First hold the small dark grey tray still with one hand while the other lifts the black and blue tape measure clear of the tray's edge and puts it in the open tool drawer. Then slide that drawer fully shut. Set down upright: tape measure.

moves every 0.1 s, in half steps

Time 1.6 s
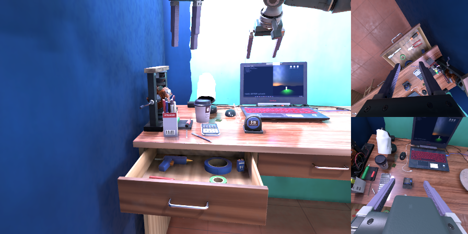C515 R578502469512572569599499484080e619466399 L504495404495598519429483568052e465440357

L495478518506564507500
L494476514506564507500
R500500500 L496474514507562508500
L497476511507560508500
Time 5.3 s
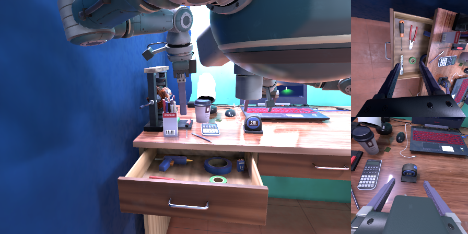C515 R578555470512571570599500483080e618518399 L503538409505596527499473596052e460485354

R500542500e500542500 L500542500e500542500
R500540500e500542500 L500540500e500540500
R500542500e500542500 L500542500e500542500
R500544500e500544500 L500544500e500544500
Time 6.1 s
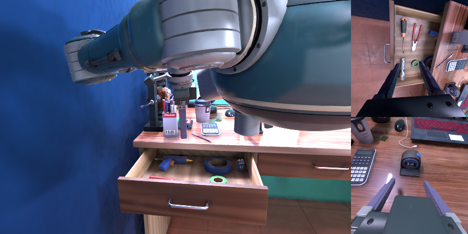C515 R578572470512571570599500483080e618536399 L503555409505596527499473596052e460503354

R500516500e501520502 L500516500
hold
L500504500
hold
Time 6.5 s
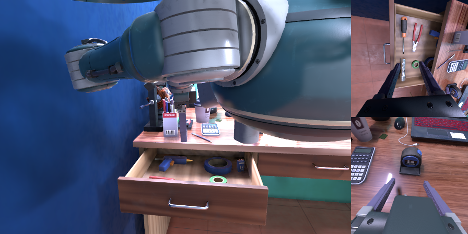C515 R578574470512571570599500483080e618538399 L503557409505596527499473596052e460505354

hold
hold
R503514516
R506524534
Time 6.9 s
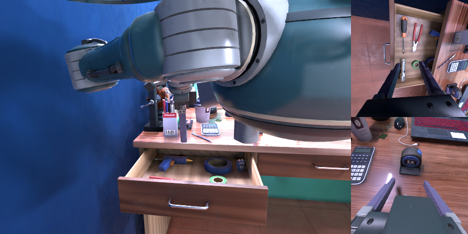C515 R579575471512571570599500483080e618538399 L503557409505596527499473596052e460505354

R506524542
R506520540
R506514536
R505510532
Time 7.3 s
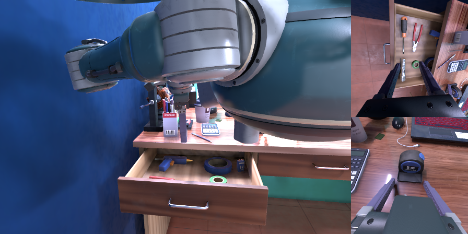C515 R580579479512571569599500483080e615539402 L503557409505596527499473596052e460505354

R504506528
R505504524500502500500
R502502514
hold
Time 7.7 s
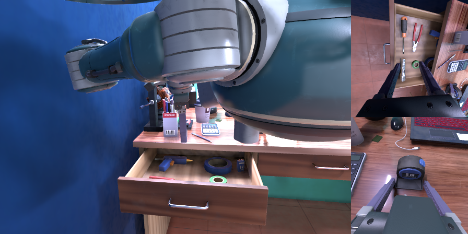C515 R581580484513571569598500482080e613539404 L503557409505596527499473596052e460505354

R500500500
hold
R502500499502500499490
R500500500
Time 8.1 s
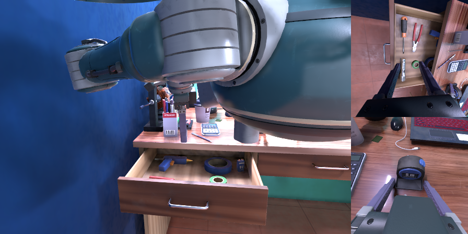C515 R581580484513570570598500482080e613539404 L503557409505596527499473596052e460505354

hold
hold
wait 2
R500500500498500501494 L501500502500502500500
L504500507503510503500
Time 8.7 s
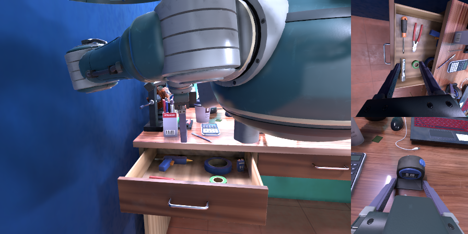C515 R581580484513570570598500482074e613539404 L503557409505596527500473596052e460505354

R499500498500498500500 L510500514507520508500
R492492494500492500500 L517500522510534514500
R481484487500484500500 L522498531514544519500
R466486477500472500500 L526498538517552522500
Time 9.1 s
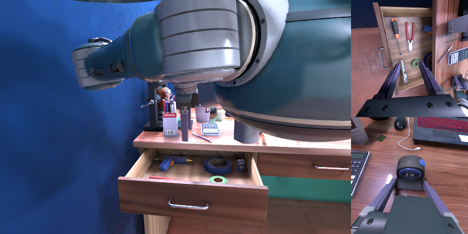C515 R579579482509571570599500487074e615538403 L506557413503594533523468592052e463504356

R452494464500458500500 L526498540519556523500
R440500453500448500500 L528498540519560523500
R434498446501444502500 L531498541519560523500
R432498445501442502500e537466497 L531498543519560523500
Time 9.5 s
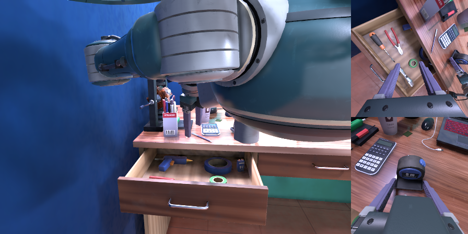C515 R567578473485571569598500522074e622534400 L512557421503590544564464568052e467503360

R434498445500442500500e530464504 L531498541521558523500
R433500443502442499500e523464508 L530498539521558523500
R433498443501442502500 L530498539519558523500
R432500441501442502500 L533498540519560523500
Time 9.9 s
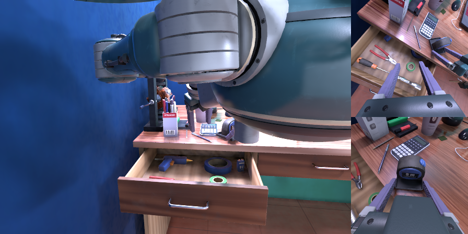C515 R554579461458571557581500559074e627527402 L518557429509584554590470531052e470502362

R436498444501444502500 L533498540519560523500
R440500445500446500500 L532496538519560523500
R448498453500452500500 L530496537519558523500
R460496462501462502500 L529496535519554522500
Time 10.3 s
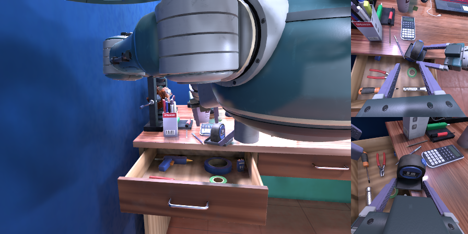C515 R541579450441571537553500585074e627522406 L525556438520579559598486487052e473501365

R472496475501474502500 L527500529516548518500
R486498487 L521500523513538515500
L515500516509526510500
R500498500 L507498508506512505500
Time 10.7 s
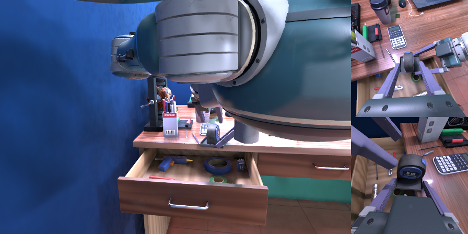C515 R538578446436571530543500590074e626522408 L530556442527576559591499460052e476501366

hold
hold
L500500500500500500500
L501502502498500501500
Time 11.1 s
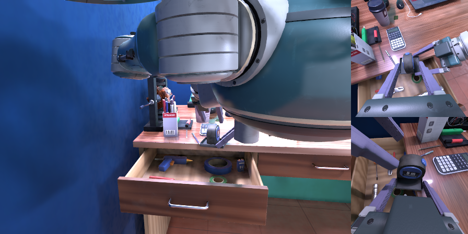C515 R538578446436571530543500590074e626522408 L530556443528575559591500458052e476501367

L500514508492500500500
L502526514487498500500
L503536518485498498500
L506540519487498500500
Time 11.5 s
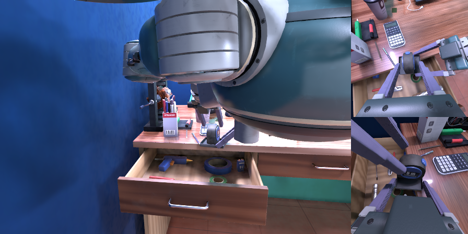C515 R538578446436571530543500590074e626522408 L530562446528580553591495459052e482503369

R500498500501498502500 L506540519
L508536519
L507532517
L506526513
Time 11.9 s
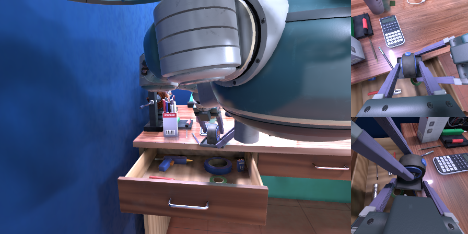C515 R538578446436571530542500591074e626521408 L532569449528581551591495459052e489508370

L502514508
hold
hold
hold
L501500502500500500460
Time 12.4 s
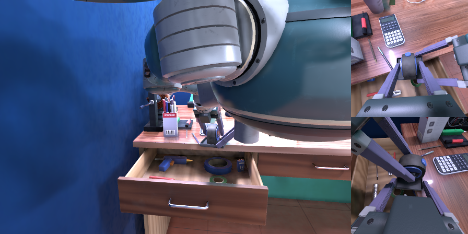C515 R538578446436571530542500591074e626521408 L532570450527581552591495459052e491510371

L501500502500500500460
L500500500500500500460
hold
L500500500500500500460
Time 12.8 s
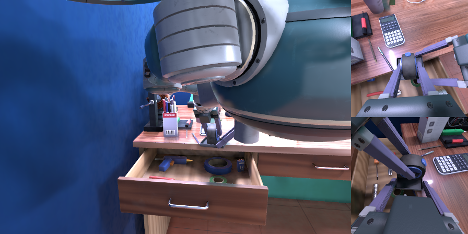C515 R538578446436571530542500591074e626521408 L532570450527581552591495459033e491510371

L500500500500500500462
hold
hold
L501492502
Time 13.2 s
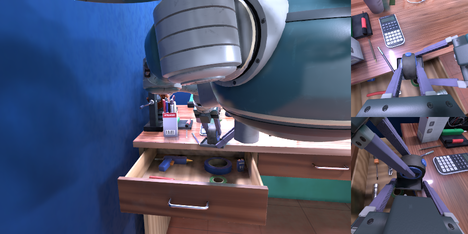C515 R538578446436571530542500591074e626521408 L532570450527581552591495459032e491510371

L501476502
L498458499500498500500
R500502500 L491448490502496499500
L479458473504488501500e450458492
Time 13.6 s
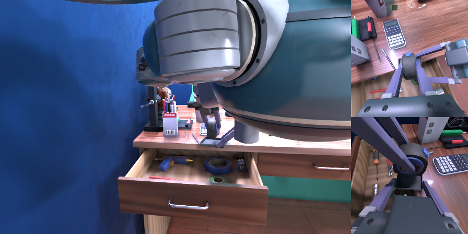C515 R538578446435570530542500591074e626521408 L531562448526581553592496461032e488506371

L464482450507478502500
L453510433509470502500
L451526425509468502500
L454540430508470500500
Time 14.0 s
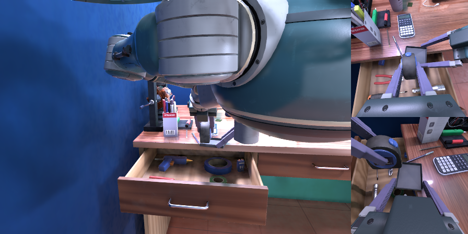C515 R537578446435570530542500591074e626522408 L522564435513577562598499481032e474501365

L464556448506476500500
L476572469504484501500
L490582488
L498586499500496500500
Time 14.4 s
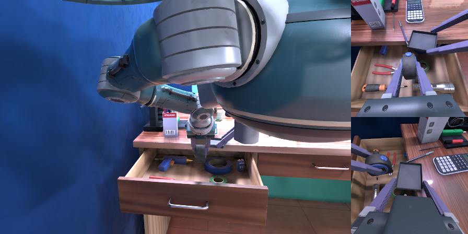C515 R538578446436570530542500591074e626522408 L518580429507576565600499490032e471512361

L501580504
L501574504
L501558502
L501538502
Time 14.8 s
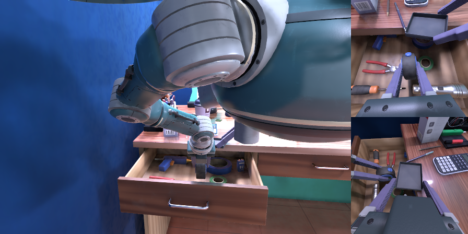C515 R538578446436570530542500591074e626522408 L518594430506576565600499491032e476521360

L500516500
hold
hold
L498514501
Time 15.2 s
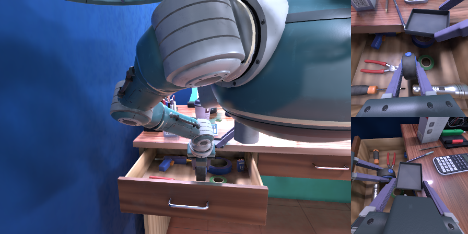C515 R538578446436570530542500591074e626522408 L518595430506576565600499491032e476523360

L499530502
L500538500
L500536500
L500530500
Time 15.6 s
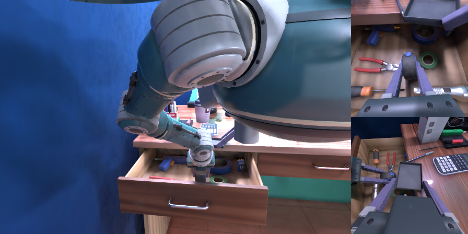C515 R538578446436570530542500591074e626522408 L518603430506576565600499491032e479527359

L500524500
L500516500
L500510500
hold
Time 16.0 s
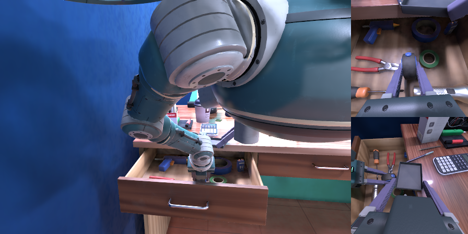C515 R537578446436570530542500591074e626522408 L518606430506575565600500491032e481530359

L500502500500500500500
hold
hold
L500498500500500500500
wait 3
L501500502500500500524
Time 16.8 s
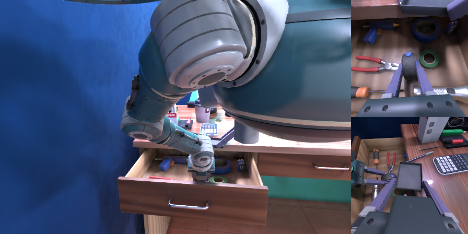C515 R538578446436570530542500591074e626522408 L518606430506575565600500491032e481530358

hold
hold
hold
hold
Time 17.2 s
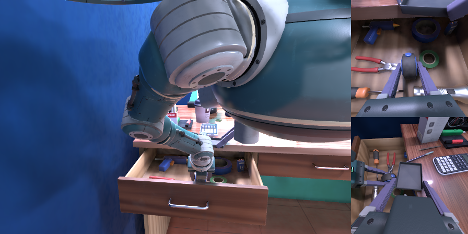C515 R538578446436570530542500591074e626522408 L518606430506575565600500491047e482530358

hold
hold
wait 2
L498488494
L499472488
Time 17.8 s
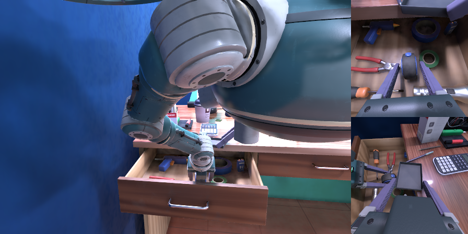C515 R538578446436570530542500591074e626522408 L518605430506575565600500491056e481529358

L497454482
R501500502500502500500 L496440478
R512500511500510500500 L486434473495494497500
R523498522500522500500 L471436467492488494500
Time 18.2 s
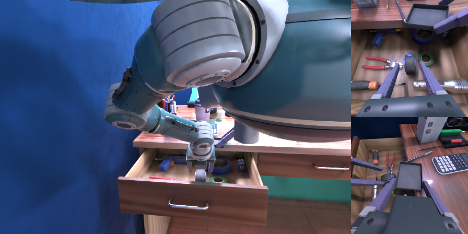C515 R538578447436570532544500590074e626522407 L516594425506576565600499492056e473523358

R543498539500540500500 L452446458487478491500
R558500556500554500500 L433456451481468487500
R570498567500564500500 L422464446477462484500
R577496571500570500500 L420468447477460484500
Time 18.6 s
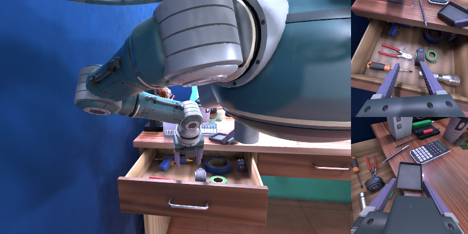C515 R549578457450570551572501569074e628524404 L504584416501583556599491513056e461514352

R582496572500574500500 L420468447477460484500
R585498571502576499500 L421468444477460484500
R585496569502574499500 L420466447477460484500
R584496567499574498500 L419466445475460485500
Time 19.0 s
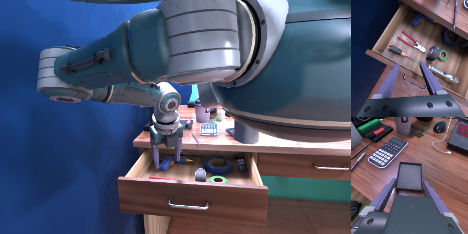C515 R567577472482570569597501524074e624532401 L488577404497591542590484542056e452506342

R576496559499566498500 L424468447477462484500
R565498550500556500500 L430470452479464485500
R544506535500538500500 L444476460482470489500
R522516527499520498500 L460482470487478491500
